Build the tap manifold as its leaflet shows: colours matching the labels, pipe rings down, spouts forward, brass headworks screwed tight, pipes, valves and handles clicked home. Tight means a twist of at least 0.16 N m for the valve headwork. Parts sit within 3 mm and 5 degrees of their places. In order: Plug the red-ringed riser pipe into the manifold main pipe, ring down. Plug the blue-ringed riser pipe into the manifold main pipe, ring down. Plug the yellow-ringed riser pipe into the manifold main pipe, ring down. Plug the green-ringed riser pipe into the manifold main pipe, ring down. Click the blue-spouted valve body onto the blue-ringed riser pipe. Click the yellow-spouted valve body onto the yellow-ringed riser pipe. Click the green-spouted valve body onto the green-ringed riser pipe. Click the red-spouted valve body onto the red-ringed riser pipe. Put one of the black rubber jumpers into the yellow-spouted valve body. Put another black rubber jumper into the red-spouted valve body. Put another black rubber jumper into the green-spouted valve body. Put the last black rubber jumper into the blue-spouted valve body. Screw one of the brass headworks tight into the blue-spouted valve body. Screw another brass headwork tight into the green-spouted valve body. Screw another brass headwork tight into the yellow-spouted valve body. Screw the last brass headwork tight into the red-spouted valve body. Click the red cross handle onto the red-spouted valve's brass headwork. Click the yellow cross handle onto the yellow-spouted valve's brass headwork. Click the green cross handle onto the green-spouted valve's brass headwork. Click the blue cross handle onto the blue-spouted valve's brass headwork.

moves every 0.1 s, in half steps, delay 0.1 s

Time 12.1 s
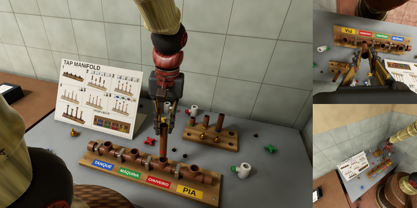C534 R506602370500600500401500513022e469458307

hold
R501498499
R503498500
hold
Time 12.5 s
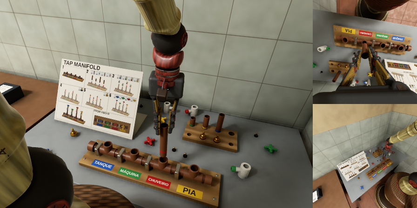C534 R506602370500600500401500513022e469458307

hold
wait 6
R498498496
R500500492
R500502489
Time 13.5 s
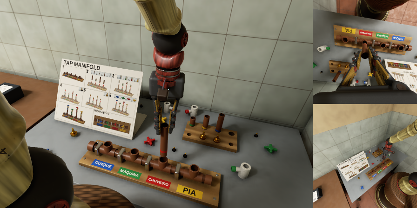C534 R506602370500600500401500513022e469458307

R498504487
R497506489
R498506490
R500506494
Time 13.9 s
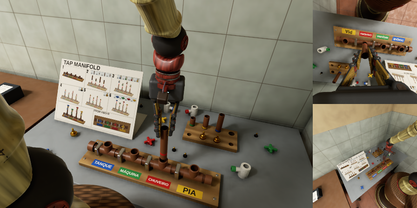C534 R506604368500600500401500513022e469459307

R498508496
R499508499
R499510499
R500508497
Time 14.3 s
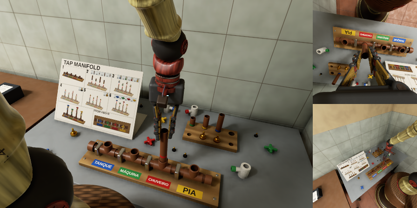C534 R506606368500600500401500513022e470459308

R500510497
R500508497
R499510499
R499508499
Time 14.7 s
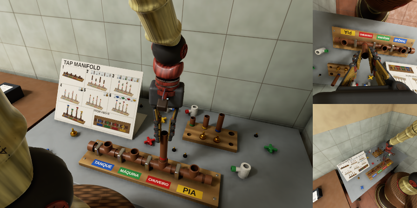C534 R506608368500600500401500513022e471460310

R499508499
R500508497
R500510497
R500512497
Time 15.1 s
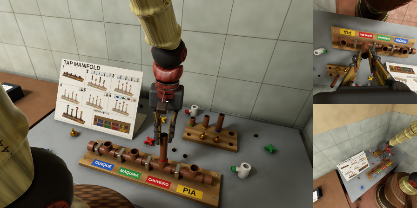C534 R506610368500600500401500513022e472461311

R497518497
R497520497
hold
hold
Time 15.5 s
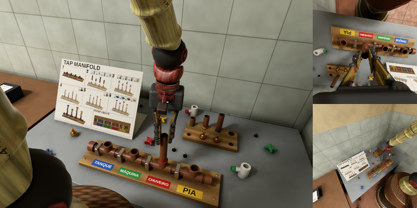C534 R506610368500600500401500513022e472461312

R499506499
R499496499
R499492499
hold
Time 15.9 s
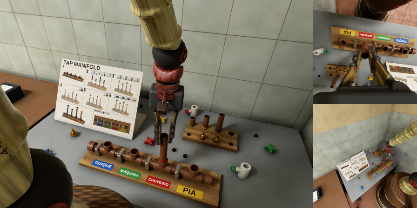C534 R506610368500600500401500513022e472461311

hold
R499494499500500500514
R499496499
hold
hold
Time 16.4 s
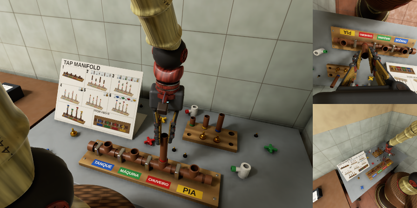C534 R507610368500600500401500513023e472461311

hold
hold
hold
hold
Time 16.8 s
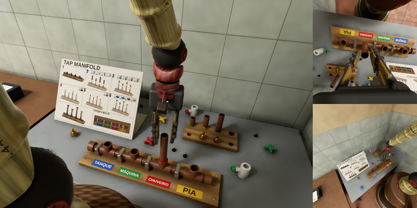C534 R506610368500600500401500513036e472461311

hold
R500494497
R499486499
R499468499
R500452500500500500507
R512438508
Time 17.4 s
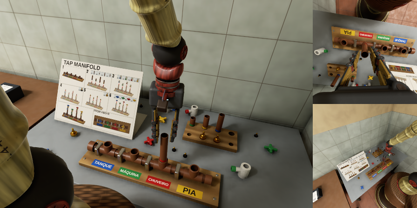C534 R506606368500600500401500513036e470459307

R528436523
R551454542500498500500
R570482556500496500500
R581506566500496500500
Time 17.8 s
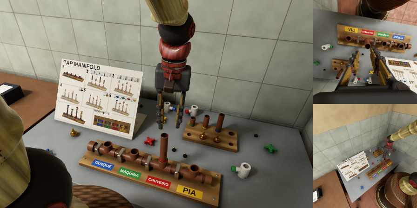C534 R513596374500600500401500512042e472459310

R582518567500496500500
R579524565
R578526563501496499500
R578526563
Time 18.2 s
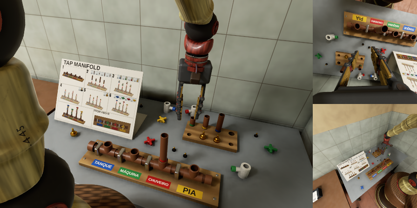C534 R530600388499600499400499510043e485466324

R578528563503496497500
R578528563503496497500
R578528566503496497500
R578528566501496499500
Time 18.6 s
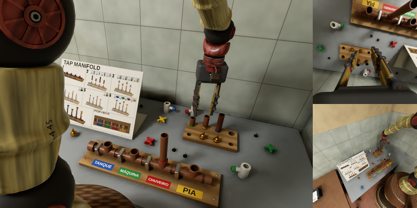C534 R547606402499600499400499507043e497476337

R578530563501496499500
R576530562503496497500
R570530559
R560528550503498497500
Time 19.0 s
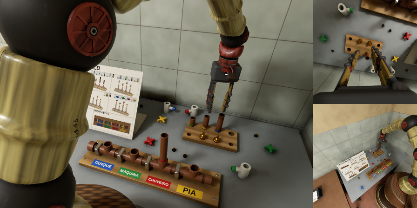C534 R563613415499600499400499504043e508489348

R548528539
R529526524
R510524509
R500516500
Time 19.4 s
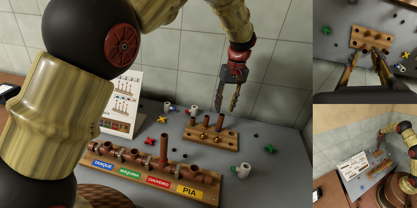C534 R572619423499600499400499503043e513498353

R499506499
R499500499
hold
hold
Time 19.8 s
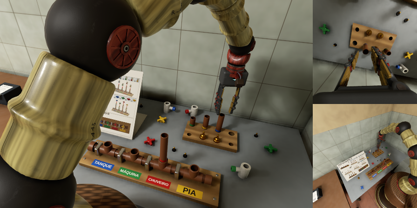C534 R572621423500600500400500503043e514499353

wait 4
R496494496
hold
hold
hold
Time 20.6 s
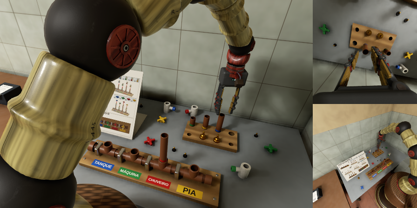C534 R572621423500600500400500503043e513498353

R497506500
R496516502500500500493
R494534500
R496542502
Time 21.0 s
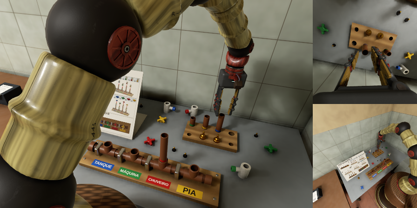C534 R571625424500600500400500503043e514500354

R496538499
R499520499
R497506497
hold
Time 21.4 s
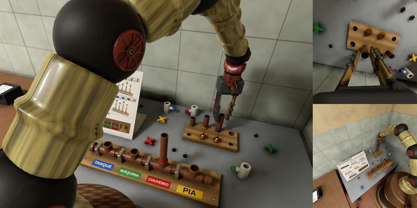C534 R571631424500600500400500503036e515504356

hold
R498496496500500500463
hold
hold
R499496499
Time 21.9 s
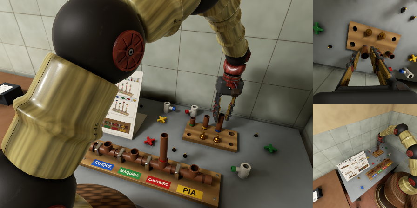C534 R571631424500600500400500503036e515504356

hold
hold
hold
hold
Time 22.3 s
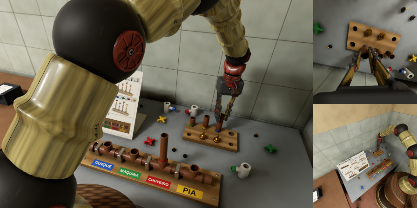C534 R571631424500600500400500503023e515504356

hold
hold
hold
hold
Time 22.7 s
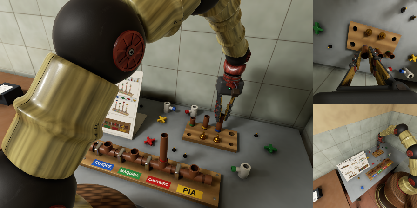C534 R571631424500600500400500503022e515504356

R497490497
R497482497
R499464499
R497446497
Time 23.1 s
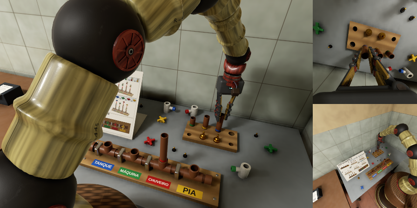C534 R571630424500600500400500503022e514502355

R491424498
R480412492
R458416486
R437430477499502501500
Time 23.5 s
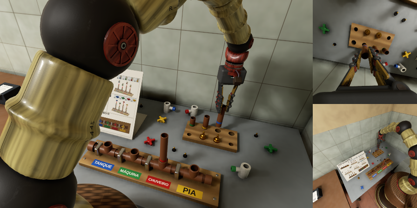C534 R569615423500600500400500504022e509492350

R415452471
R401468469499504501500
R394482465
R392486466
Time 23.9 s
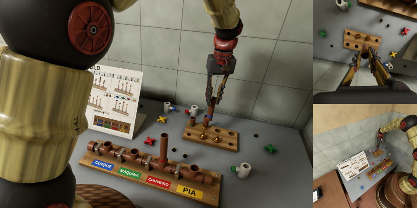C534 R551606417500600500400500506022e497480343

R391490465499502501500
R389492464499504501500
R391494462
R391492462500502503500
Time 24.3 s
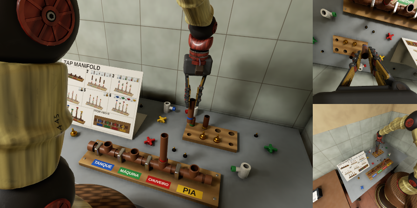C534 R529605410501600500400501507022e485472336

R389494464500504503500
R391492465
R391494465499502501500
R391492465499502501500
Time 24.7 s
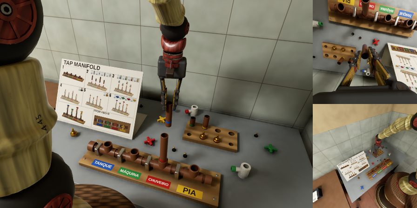C534 R506604403500600500400500509022e474466329

R391492465499504501500
R391492465
R391494465500502503500
R392496463500502503500
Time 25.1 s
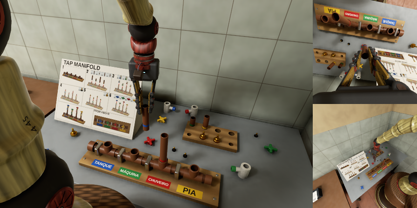C534 R484603396501600500401501511022e464462321

R395496466
R400498467500502503500
R412502471
R430506476
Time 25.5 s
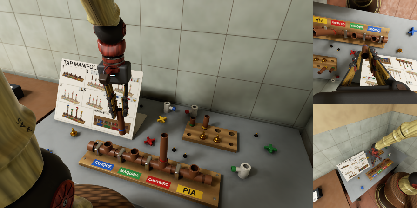C534 R462603389501600500401501513022e457460315

R457514485
R481520494
R497516497
R501508501
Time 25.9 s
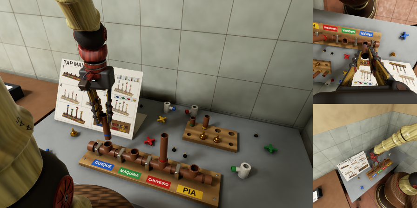C534 R454607387500600500401500513022e456461316

hold
hold
hold
hold
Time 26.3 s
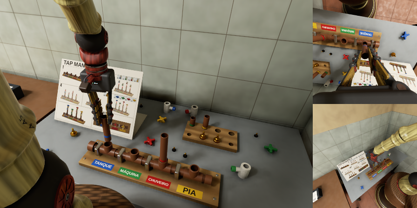C534 R454608387499600500401499513022e456461317

R503498497
R504500498
hold
R504498498
hold
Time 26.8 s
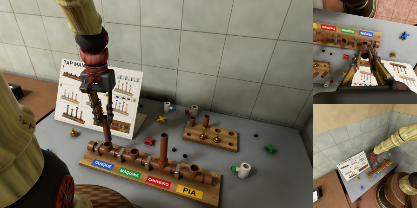C534 R455608387499600500401499513022e456461317

hold
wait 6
R501498496
R500502492
R497504489
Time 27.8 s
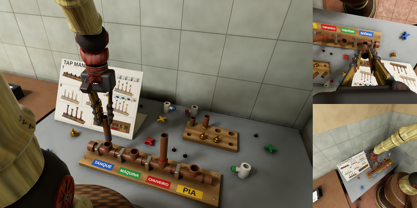C534 R455608387499600500401499513022e456461317

R497504489
R498504490
R501506493
R501508496
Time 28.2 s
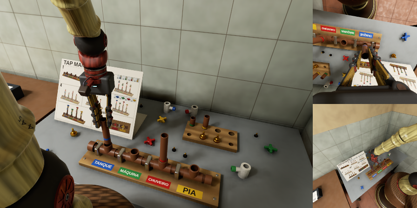C534 R454610385500600500401500513022e455461317

R501508499
R501508499
R501508499
R501510499
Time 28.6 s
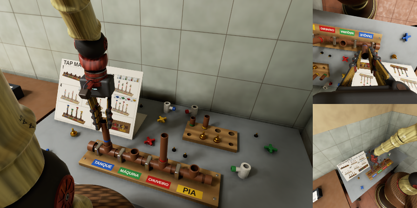C534 R454612385499600500401499513022e455462319

R501510499
R501510499
R501508499
R503508497
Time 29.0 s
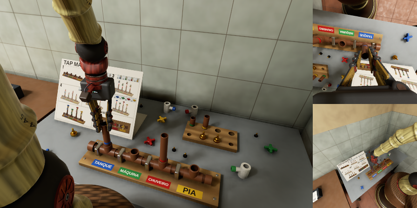C534 R454615385499600500401499513022e455463321

R503508497
R501510499
R501510499
R501516499
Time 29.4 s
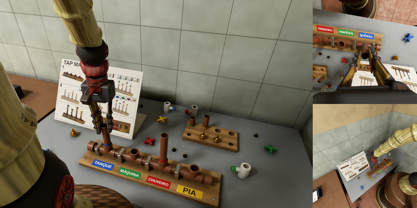C534 R454616385500600500401500513022e455464322

R501518499
R501518499
hold
hold
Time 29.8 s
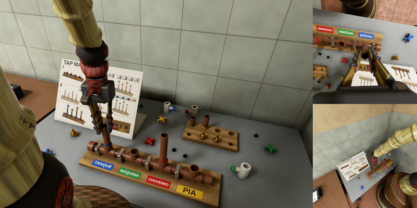C534 R454616385499600500401499513022e455464322

R501506499
R501496499
R501494499
R501492499
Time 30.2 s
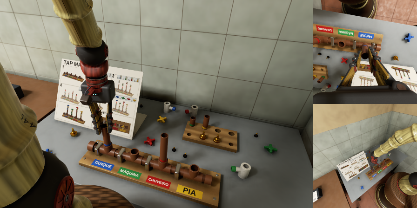C534 R454616385499600500401499513022e455464322

hold
hold
R501494499500500500514
R501496499
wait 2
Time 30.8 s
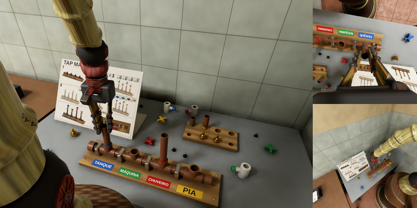C534 R454616385499600500401499513022e455464322

hold
hold
hold
hold
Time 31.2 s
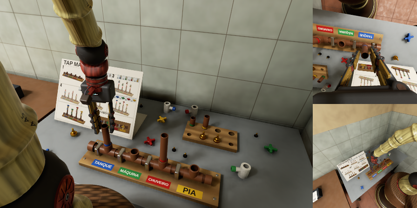C534 R454616385499600500401500513036e455464321

R501494499
R501486499
R501470499
R506456497500500500507
R520444505
